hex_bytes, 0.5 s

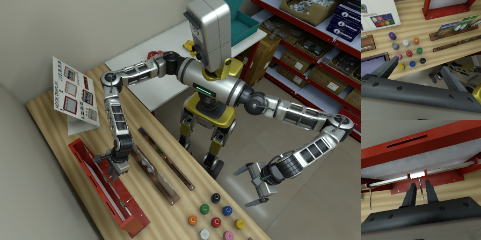R -294 919 295, -38 86 -33, -65 0 76, 24. L 244 819 212, -49 86 -10, -21 0 98, 110. Base. Camera 1147, 1 84 54, 100 -1 0

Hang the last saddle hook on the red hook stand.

8177DE602800800800C8E800800800800800800000800800800
